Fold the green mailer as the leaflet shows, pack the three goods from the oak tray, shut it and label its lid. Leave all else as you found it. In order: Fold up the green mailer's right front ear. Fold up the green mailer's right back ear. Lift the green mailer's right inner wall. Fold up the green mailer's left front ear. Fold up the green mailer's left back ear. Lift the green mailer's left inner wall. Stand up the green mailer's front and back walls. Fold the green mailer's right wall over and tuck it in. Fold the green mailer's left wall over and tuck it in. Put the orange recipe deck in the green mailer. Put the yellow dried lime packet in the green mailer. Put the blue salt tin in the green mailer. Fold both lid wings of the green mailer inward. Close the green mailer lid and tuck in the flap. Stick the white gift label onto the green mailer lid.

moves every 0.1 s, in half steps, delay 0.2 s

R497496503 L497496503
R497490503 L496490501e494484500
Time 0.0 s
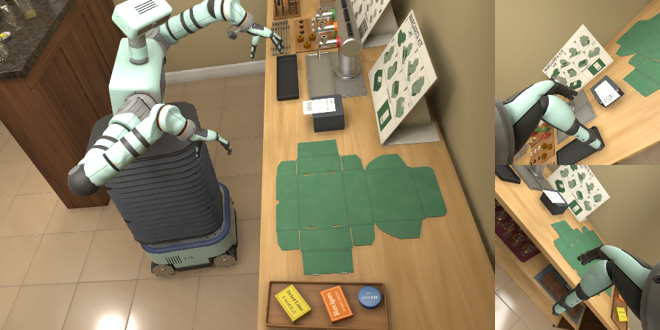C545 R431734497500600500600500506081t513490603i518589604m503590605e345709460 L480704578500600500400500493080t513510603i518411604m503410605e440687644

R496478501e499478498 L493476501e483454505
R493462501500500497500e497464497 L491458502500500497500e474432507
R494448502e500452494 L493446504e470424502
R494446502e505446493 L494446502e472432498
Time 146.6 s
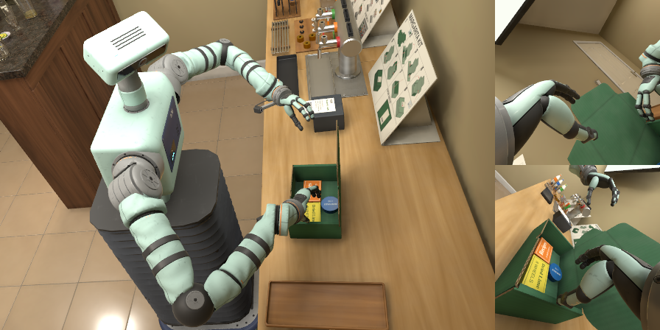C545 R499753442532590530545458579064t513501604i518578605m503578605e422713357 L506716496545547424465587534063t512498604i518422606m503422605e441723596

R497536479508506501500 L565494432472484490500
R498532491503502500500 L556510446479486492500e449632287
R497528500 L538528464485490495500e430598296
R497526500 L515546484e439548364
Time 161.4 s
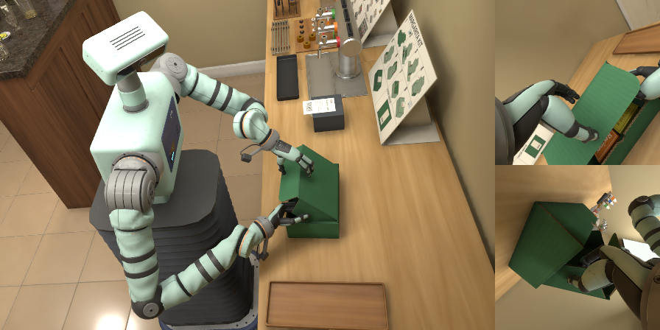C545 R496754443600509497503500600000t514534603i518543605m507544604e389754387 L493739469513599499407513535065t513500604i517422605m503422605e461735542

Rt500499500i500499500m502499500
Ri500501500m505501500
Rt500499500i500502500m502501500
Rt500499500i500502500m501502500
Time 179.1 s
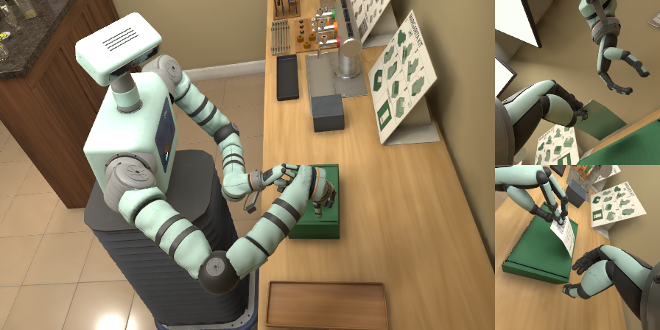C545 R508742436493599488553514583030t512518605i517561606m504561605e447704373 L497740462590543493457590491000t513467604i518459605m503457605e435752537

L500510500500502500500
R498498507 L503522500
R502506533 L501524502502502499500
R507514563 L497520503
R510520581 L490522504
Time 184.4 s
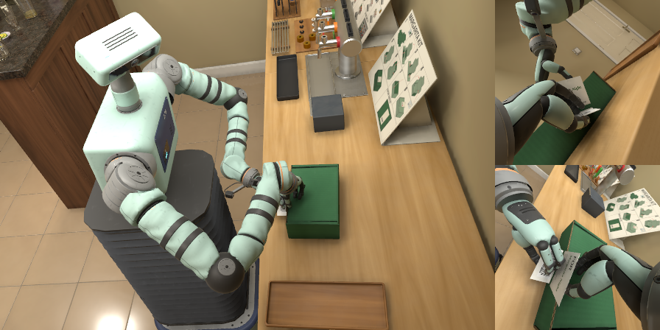C545 R488759461494599489554513583029t512518605i519559605m503560605e447718380 L478771466553574459442567546013t512475604i517448605m503450604e445740568

R496498498t500498500i499504500m501504501 Lt500501500
R496474498t500492499i500510500m501511500 L496498501t500505501i501495501m500494502
R498446494t500490500i500511500m501515500 L491496505501500502500t500511501i501487501m500489501
R495434470506502498500i500507500m500508499 L490486525504508505500t500515500i500483500m500481500
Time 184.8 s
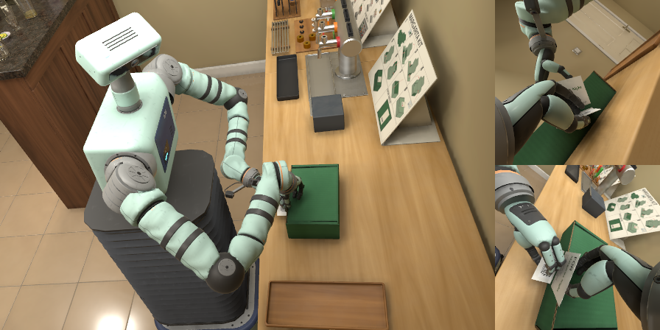C545 R487758460493599488553514583032t512517605i518562605m504562606e447716380 L478771466553574459442567546014t513476604i517448605m504450604e445741568

R493438440512504492500m499502500 L496474546507516508500t500513500i500486499m500483500
R490450416516506488500m499498500 L500466561508518509500t501511499m499484500e528422568
R490462400518506487500 L508460570509516508500t501508500i500497500m499490500e525408574
R490468394518506487500 L522458577508514506500m500498500e512404574
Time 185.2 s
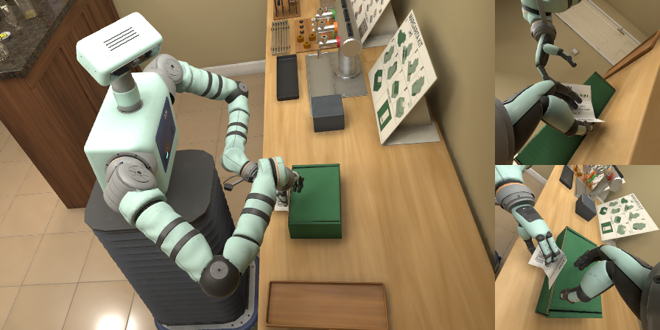C545 R487744449498600497556504583050t512508605i518570605m504572605e439708367 L477766475545579458443562554049t513491604i518430605m504430605e448730579

R491470396518508487500 L533458580505512506500m500502500e500402572
R493474410516506488500 L538458583504510505500t499500500m500503500e487404567
R493480429513504491500 L538458583504510505500t499499500m500502500e478408559
R496488459508504493500 L540458582504510505500t499498500e470416553
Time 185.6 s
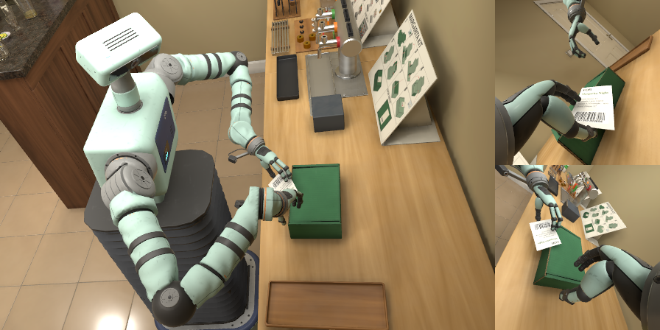C545 R485738427508599510560487579050t512508605i518570605m503571605e416700353 L483758493538582458446557562055t513496604i518429606m503428605e448709595

L540458582505508503500t500497500e463426546
R500498500 L540458582505508503500t500497500e459436538
L537458579504510505500t500497500e457450533
L531464569504508505500
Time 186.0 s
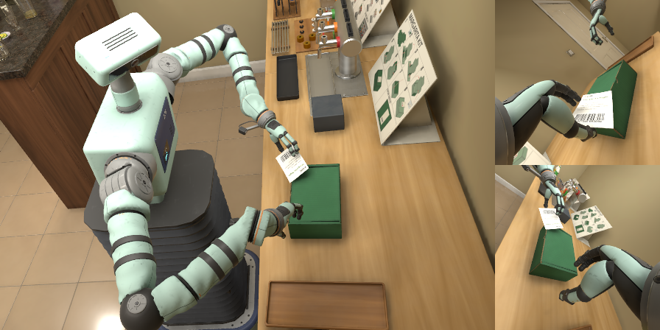C545 R485737422511598514560482578050t512508605i518570605m503571605e411698351 L492749511532585459449553568052t513494604i518429606m503429605e440692606

L523472554503506503500t500498500
L512482529
L502494509
hold
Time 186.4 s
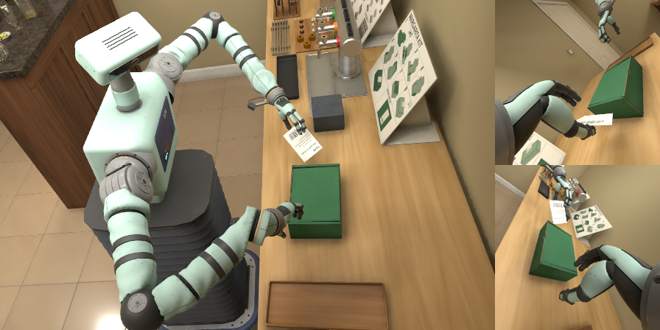C545 R485737422511598514561483578050t512508605i518570605m503571605e411698351 L497743522528587459451550572050t513492604i518429606m503429605e433687610

hold
hold
hold
hold
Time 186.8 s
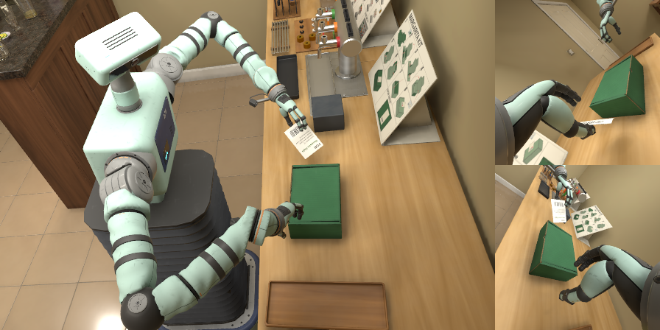C545 R485737422511598514561483578050t512508605i518570605m503571605e411698351 L497743523528587459451550571050t513492604i518429606m503429605e433687610

R496498498 L497498497
hold
hold
L498496501
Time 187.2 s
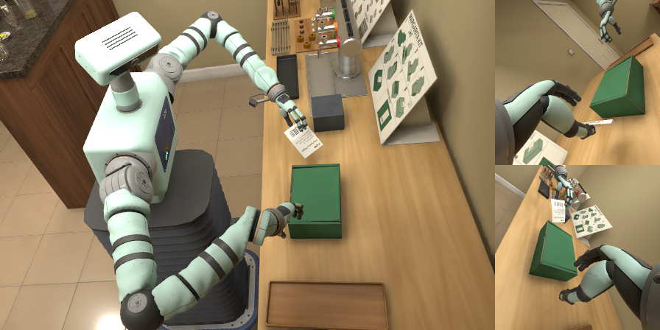C545 R485737422511598513560483578050t512508605i518570605m503571605e410698351 L497743522528587459451550571050t513492604i518429606m503429605e434687610

hold
hold
hold
L497498500t500501500
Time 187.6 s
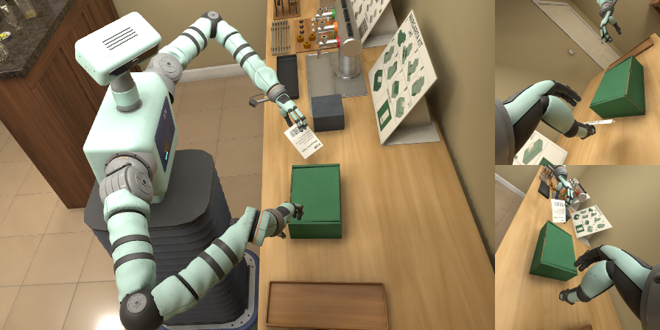C545 R485737422511598514561483578050t512508605i518570605m503571605e410698351 L497743522528587459451550571050t513492604i518429606m503429605e433687610

Rt500496500i500505500m500504500 L496494498499496498500t500500499i500504500m500504500
Rt500490500i500510500m500510500 L495484491493484492500t500499500i500505500m500505500
Ri500509500 L492478485489476488500t500499500m500505500
L491480487491478487500t500500501i500505500m500505500
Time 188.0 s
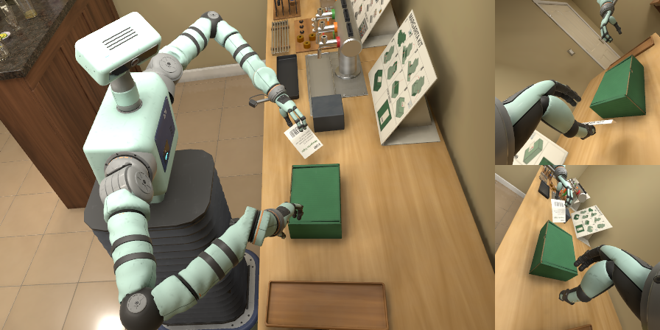C545 R485737422511598514561483578055t512506605i518573605m503573605e410698351 L497742522531586459450552569048t513492604i518431606m503431605e433687610

L492482488492482488500i500505500m500505500
L494484490492482491500i500506500m500505500e506508498
L495484488492482491500i500506500m500505500e509512495
L495484488492484491500i500506500m500505500
